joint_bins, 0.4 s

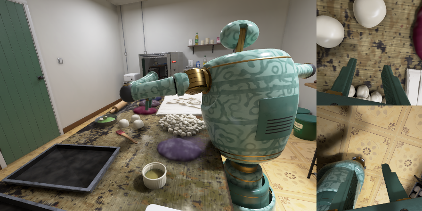R joints 81 81 -62 125 -130 120 4, 402 -370 136, 0 0 -100, -1 -100 0, 40. L joints 72 73 -56 116 114 -121 136, 465 405 105, 11 16 -98, 83 -56 0, 41. Torso joints 228. Base. Camera -538 555 445, 93 -21 -31, -23 -97 -6

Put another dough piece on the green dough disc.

128 128 128 128 128 128 128 93 148 100 105 155 160 115 206 102 128 128 128 128
